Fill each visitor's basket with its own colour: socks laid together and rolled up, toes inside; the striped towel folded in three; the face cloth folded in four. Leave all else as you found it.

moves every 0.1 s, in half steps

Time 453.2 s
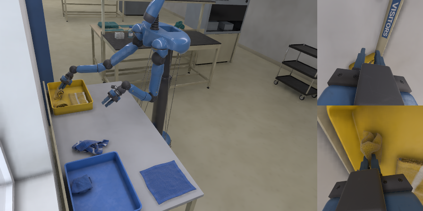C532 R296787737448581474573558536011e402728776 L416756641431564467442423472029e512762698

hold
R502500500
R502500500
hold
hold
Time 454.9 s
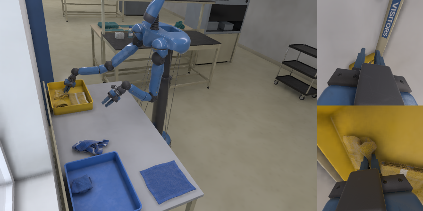C532 R304796741457588479579548539011e405732777 L416756641431564467442423472029e512762698

hold
hold
R500500500500500498504
hold
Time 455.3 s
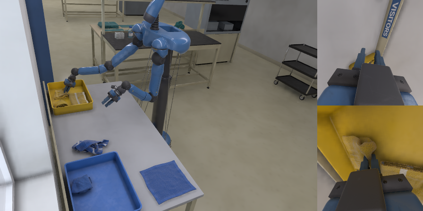C532 R304796741458588479579547538011e404731777 L416756641431564467442423472029e512762698

R500500500502500496510
R504500500504500494503
R504498502505500492500
R506500502503500492500
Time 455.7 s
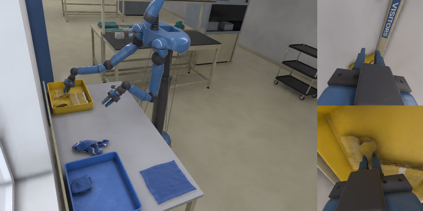C532 R305797741461590482581543540016e403729776 L416756641431564467442423472029e512762698

R506498504503500492517
R508498505505500490500
R510498505505500488527
R510496505505500488500
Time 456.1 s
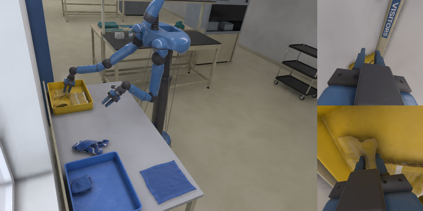C532 R307796743469594485585535541041e400726776 L416756641431564467442423472029e512762698

R512494505505500490510
R512482505
R514472507502500498500
R515460509
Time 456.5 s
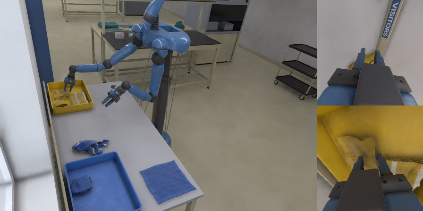C532 R309792744472595487586531541044e401727776 L416756641431564467442423472029e512762698

R519452509500500500500
R525446512498500504500
R531442514
R529450514498500502500
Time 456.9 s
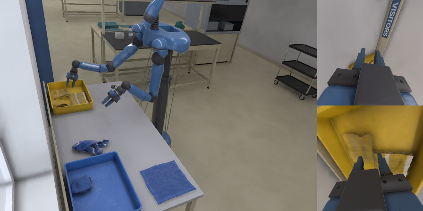C532 R315780746470594485585533541044e408735778 L416756641431564467442423472029e512762698

R521462512498500502500
R512480507
R504494500
hold
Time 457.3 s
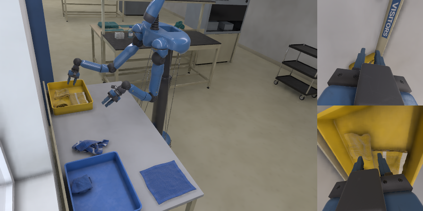C532 R317776748470594485585534541044e410738780 L416756641431564467442423472029e512762698

hold
R498498500504492502503
R498498500506484502504
R496500498508476505500
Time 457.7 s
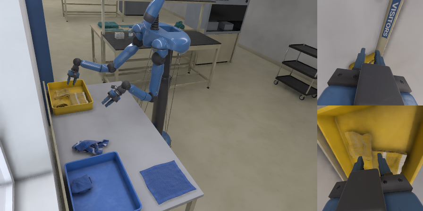C532 R317776747469594485581534549047e410737779 L416756641431564467442423472029e512762698

R494502498510472505505
R492504495510468505500
R492504495510468505500
R492504497512468505500
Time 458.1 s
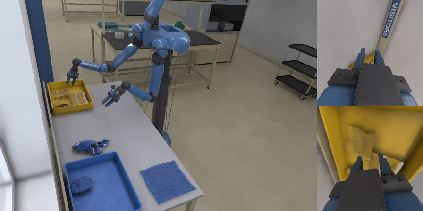C532 R315777747470594485565532569049e409736779 L416756641431564467442423472029e512762698

R492504495512468505503
R492504495510468507500
R494504498510468507500
R494506498510468505500
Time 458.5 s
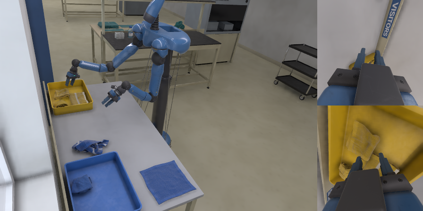C532 R314778746469594485544528585052e407735778 L416756641431564467442423472029e512762698

R492508495510468505503
R492508495512468505500
R492506495512468505500
R490506495510468507500
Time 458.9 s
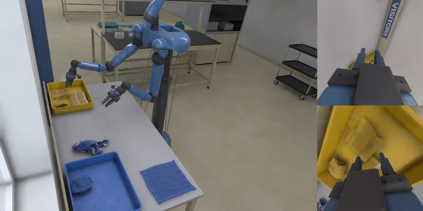C532 R312780745469594485521522595055e406733778 L416756641431564467442423472029e512762698

R490508495510468507500
R490508495512468505500
R490510495512468505504
R490512493510468507500
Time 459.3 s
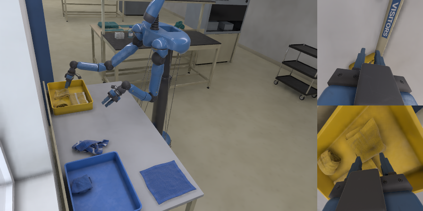C532 R310782744469594485499515599055e404731777 L416756641431564467442423472029e512762698

R490514493510468507500
R490514495510468507500
R490514495510468507506
R492516495510468507500
